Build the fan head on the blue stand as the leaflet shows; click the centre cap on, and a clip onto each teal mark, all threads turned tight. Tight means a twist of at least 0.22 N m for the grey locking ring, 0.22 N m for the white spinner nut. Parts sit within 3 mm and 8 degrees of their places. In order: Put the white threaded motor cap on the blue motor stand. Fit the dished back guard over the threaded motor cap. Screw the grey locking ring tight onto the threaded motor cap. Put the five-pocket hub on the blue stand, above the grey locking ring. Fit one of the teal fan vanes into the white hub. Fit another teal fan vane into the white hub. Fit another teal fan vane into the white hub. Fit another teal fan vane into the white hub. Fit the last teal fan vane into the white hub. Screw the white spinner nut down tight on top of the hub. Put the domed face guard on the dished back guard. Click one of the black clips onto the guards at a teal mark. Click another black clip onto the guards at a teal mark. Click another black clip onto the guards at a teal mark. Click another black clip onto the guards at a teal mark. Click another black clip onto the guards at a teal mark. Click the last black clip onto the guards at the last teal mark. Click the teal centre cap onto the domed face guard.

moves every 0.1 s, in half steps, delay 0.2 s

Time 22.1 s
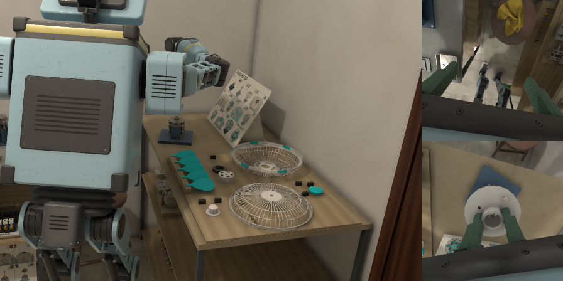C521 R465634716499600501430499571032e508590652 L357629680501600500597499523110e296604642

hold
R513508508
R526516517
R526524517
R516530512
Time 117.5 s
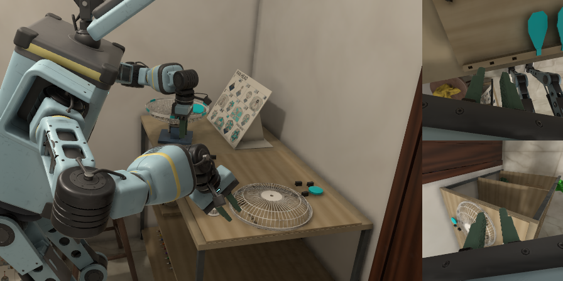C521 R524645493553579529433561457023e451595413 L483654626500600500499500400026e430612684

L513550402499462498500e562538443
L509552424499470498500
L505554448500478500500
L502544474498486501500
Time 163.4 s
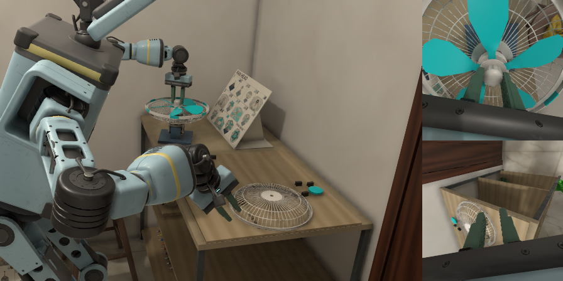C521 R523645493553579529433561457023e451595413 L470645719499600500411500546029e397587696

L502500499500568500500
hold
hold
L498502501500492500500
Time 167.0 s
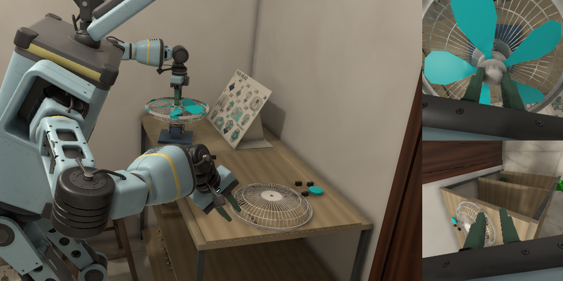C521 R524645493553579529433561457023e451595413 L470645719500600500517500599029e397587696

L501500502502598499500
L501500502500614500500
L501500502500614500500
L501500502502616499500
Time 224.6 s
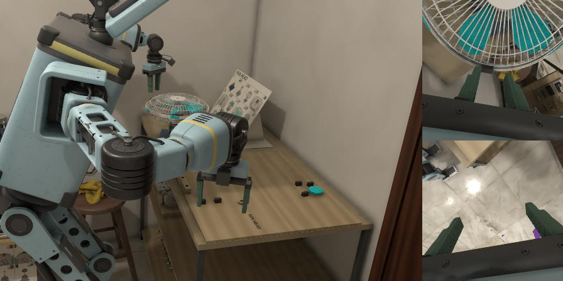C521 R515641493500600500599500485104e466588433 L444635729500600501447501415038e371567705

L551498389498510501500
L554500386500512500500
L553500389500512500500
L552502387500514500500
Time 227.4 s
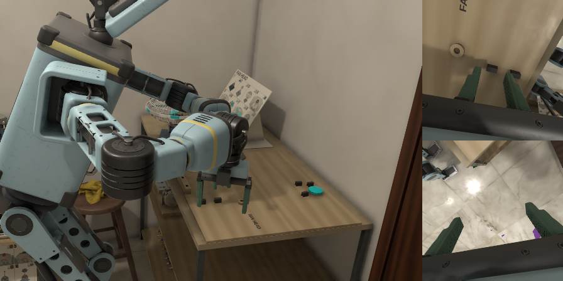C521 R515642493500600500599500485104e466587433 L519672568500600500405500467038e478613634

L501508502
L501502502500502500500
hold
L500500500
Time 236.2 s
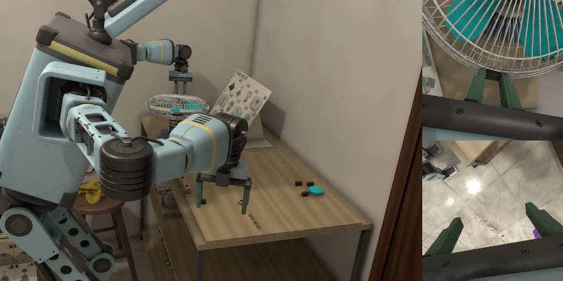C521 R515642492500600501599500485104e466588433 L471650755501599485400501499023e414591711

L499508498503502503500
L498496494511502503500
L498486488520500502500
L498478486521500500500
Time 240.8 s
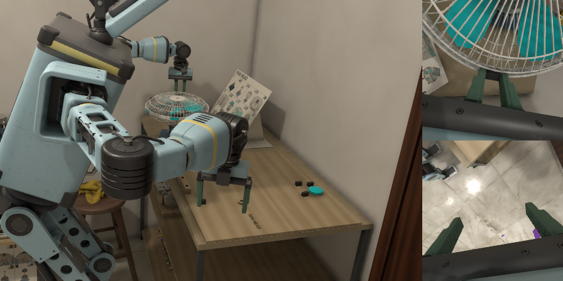C521 R515641493500600500599500485104e466588433 L470646753500600506400500500023e403588712

L498486494508500499500
L499490496
hold
hold
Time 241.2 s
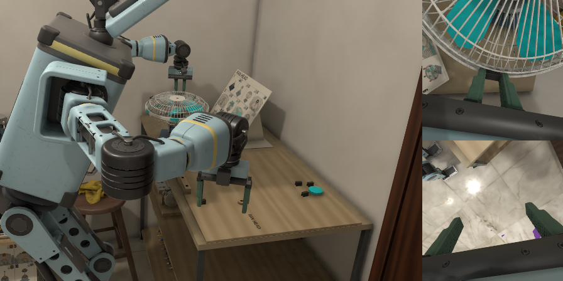C521 R515641493500600500599500485104e466587433 L470644752500600510400500500023e401588712

L501508504494500502500
L500514506490500501500
L501510504492502501500
hold
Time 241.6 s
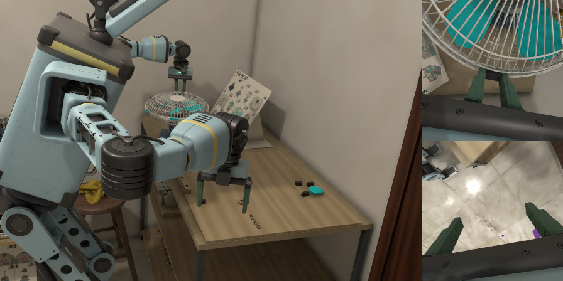C521 R515641493500600500599500485104e466588433 L470646753500600506400500500023e403588712

hold
hold
L499508503494500500500
L499514504489500499500
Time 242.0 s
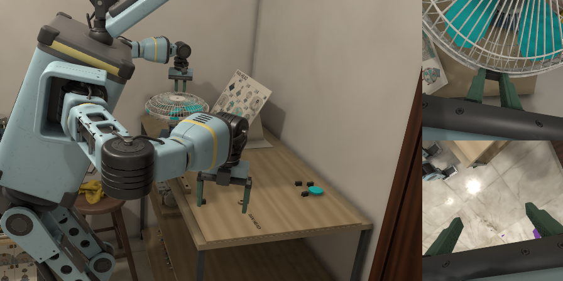C521 R515641493500600500599500485104e466588433 L470646753500600505400500500023e403589712

L501510502
L500502500498500501500
L497500499
L496502499
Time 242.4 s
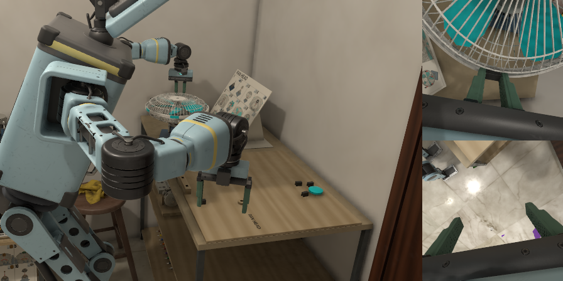C521 R515641493500600500599500485104e466587433 L470648754500600500400500500023e405589712

hold
L498502501500500500510
L498500501500502500509
hold
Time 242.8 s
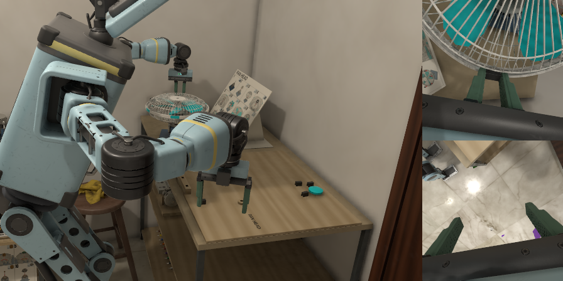C521 R515641493500600500599500485104e466588433 L470648754500600500400500499026e405589712

hold
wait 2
L500478500e498486501
L501454497500498500506
L501442489
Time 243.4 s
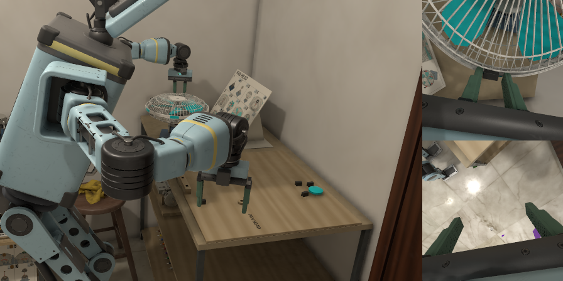C521 R515641493500600500599500485104e466587433 L470647754500600500400500501032e405588712

L504446473
L510460444501498502500
L516474413503498501500
L520488391503496501500
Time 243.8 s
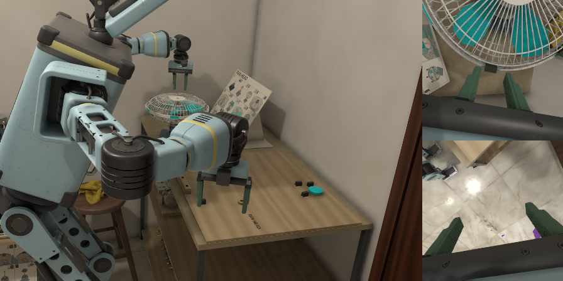C521 R515641493500600500599500485104e466587433 L471636749500600501400500499038e402586712

L521496382502494499500
L523500380502494499500
L522502378502496499500
L524502377503496501500
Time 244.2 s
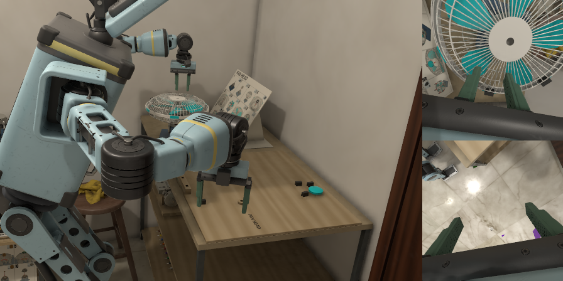C521 R515642493500600500599500485104e466587433 L475633726500600503400500496038e399585712

L522502378503494501500
L522502378503494501500e549504497
L522502378503494501500e559508494
L525502379502494499500e572514488
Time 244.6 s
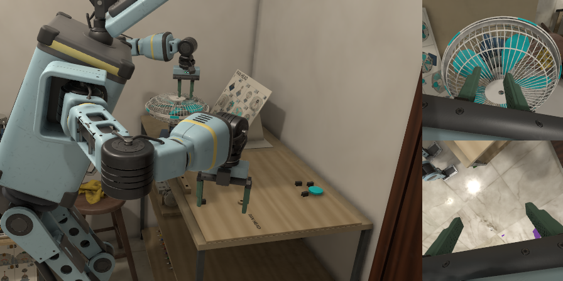C521 R515642493500600500599500485104e466588433 L480633699500600506400500492038e407587712

L525510379502494499500e579518483
L521516382503492501500e587520477
L521522382504492501500e593522468
L521526382504494501500
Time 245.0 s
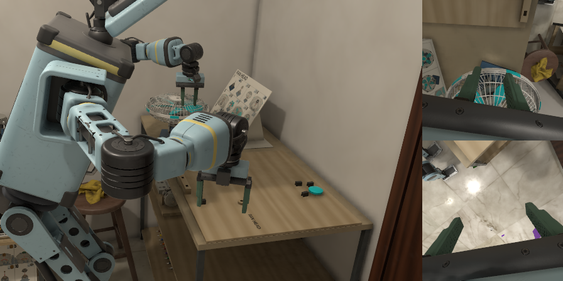C521 R515642493500600500599500485104e466588433 L485635673499600509401500487038e424590709

L522530384503494501500
L521534382503494501500e597514442
L521534382504494501500e596504434
L522532384504492499500e592494427
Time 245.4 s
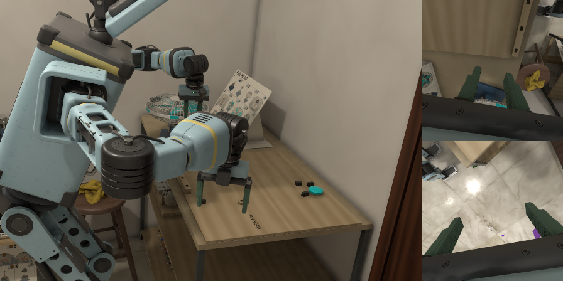C521 R515642493500600500599500485104e466587433 L491642643497599512402500482038e446595698

L522534384504492499500e587498418
L523532386503494501500e580510409
L522534384503494501500e572520402
L520534385502494499500
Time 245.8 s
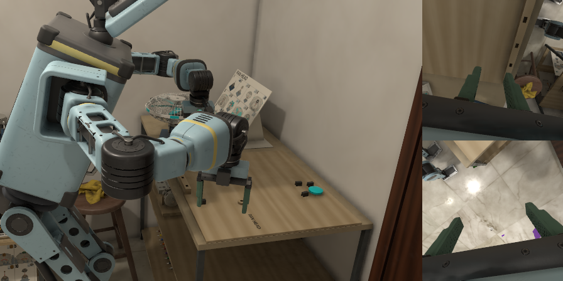C521 R515642493500600500599500485104e466587433 L496649618496599515403500476038e465596680

L521534382502496499500
L522534384503496501500
L520534385504494501500
L521536386
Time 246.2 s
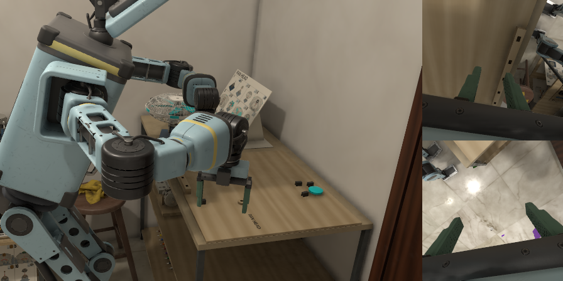C521 R515641493500600500599500485104e466587433 L500655595495598517404500473038e477601655

L521538388502496499500e513514383
L518546404e505514396
L514552426499498498500
L510550459499498498500
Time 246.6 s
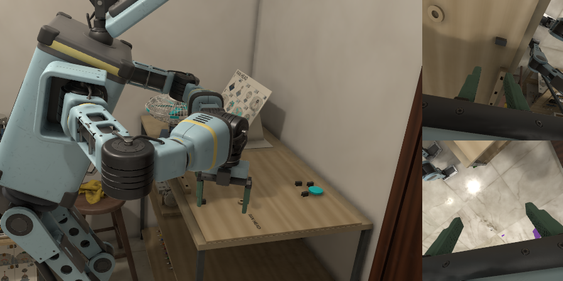C521 R515641493500600500599500485104e466587433 L504664571493598520405500469038e481605630

L506540486
L502524499
hold
hold
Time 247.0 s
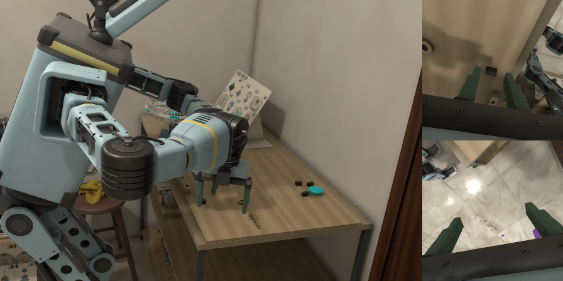C521 R515641493500600500599500485104e466588433 L506673563494598520405500468038e480609622

L500500500
L501502502
L495506512500502500500
L489512525500506500500
L488518529500506500500
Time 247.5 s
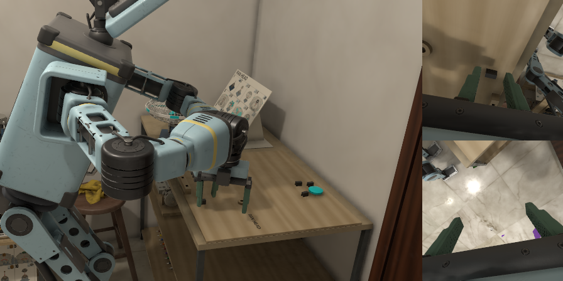C521 R515641493500600500599500485104e466588433 L506674563494598520405500468038e479609624

L491520526500506500500
L495524516
L497526509501502502500
L497522505
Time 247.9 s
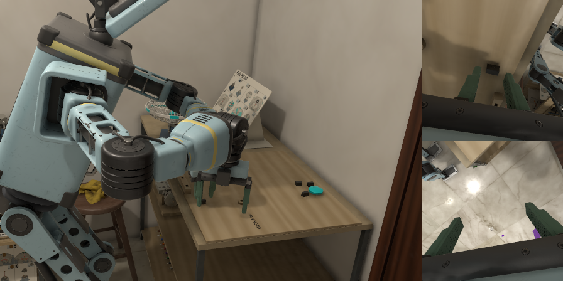C521 R515641493500600500599500485104e466588433 L503678569495598520404501473038e479612629

L499514503
L501506502
hold
L500500500500500500462
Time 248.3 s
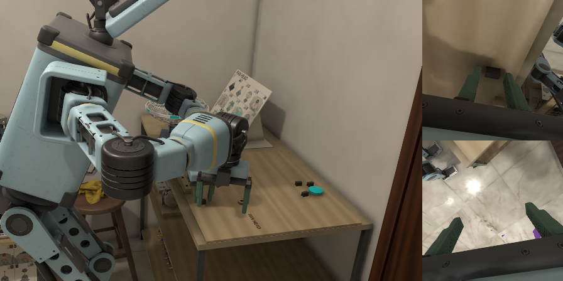C521 R515641493500600500599500485104e466588433 L503682570494598520404500473038e478613629

hold
hold
hold
hold
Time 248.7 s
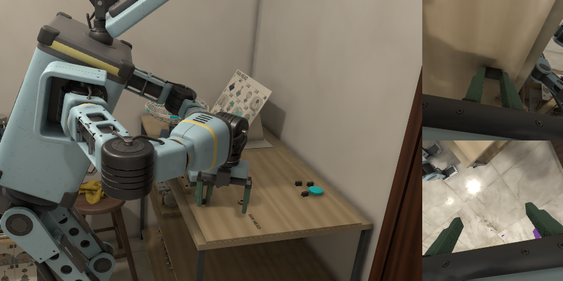C521 R515641493500600500599500485104e466588433 L503682570494598520404500473023e478613630

hold
L500476500
L501452502
L500436515500504500500e512462524
L498432532500510500500
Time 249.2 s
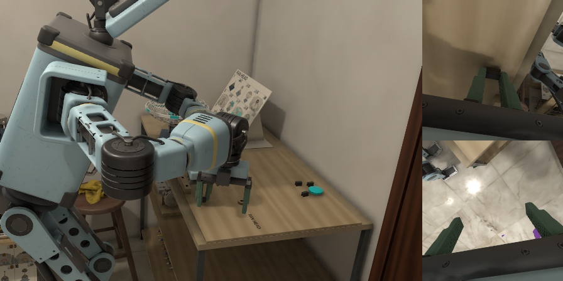C521 R515641493500600500599500485104e466588433 L503677570495598520404500473023e479611631

L498434561500514500500
L499446589501518502500
L498456608501520502500
L497460616501522502500
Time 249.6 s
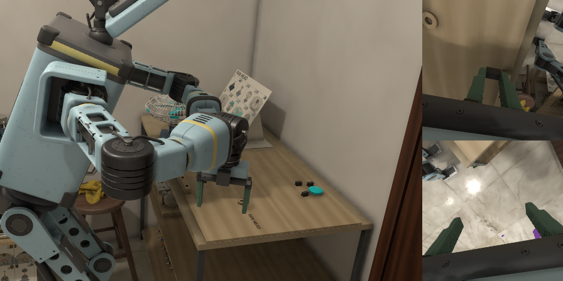C521 R515642493500600501599500485104e466588433 L503663583497598520401500483023e480603645

L498464618500524500500e467462609
L498464618502526499500
L498464620503528501500
L498466618501528502500
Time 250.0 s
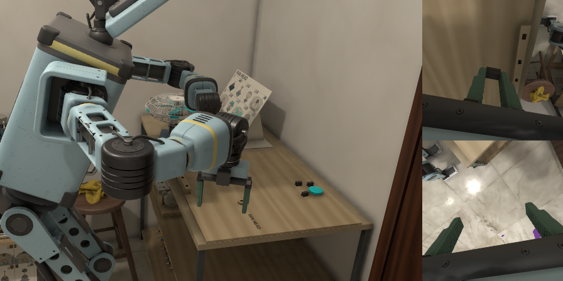C521 R515641493500600501599500485104e466587433 L502654612502598520400501504023e472595669

L500464618501528502500
L499464616500530500500
L497464616500530500500e422468577
L498464618500532500500
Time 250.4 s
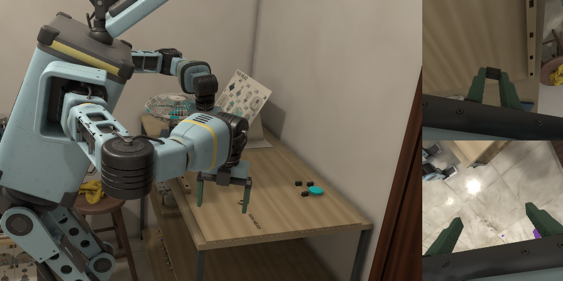C521 R515642493500600501599500485104e466587433 L502647634505598520403500524023e458590689

L497464616501532502500
L497466616501530502500
L498468618500530500500
L500470618500530500500
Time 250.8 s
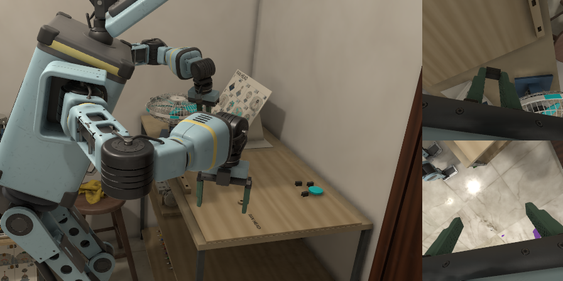C521 R515642493500600500599500485104e466587433 L501638663510598518412500548023e439585703

L498476620502530499500
L498484620502530499500e430490524
L498490620500528500500e440492517
L497494623500528500500e447498513
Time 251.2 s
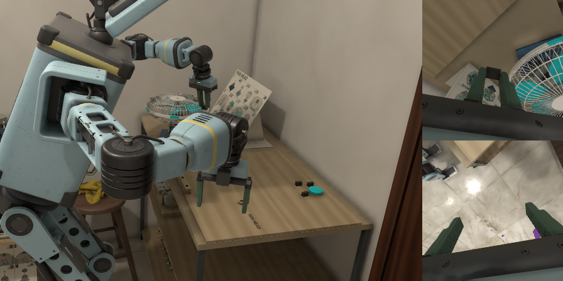C521 R515642493500600500599500485104e466588433 L500634686513598516424500564023e423583709

L497498623500526500500
L496504621500524500500
L498502620501524497500
L498506612502520499500
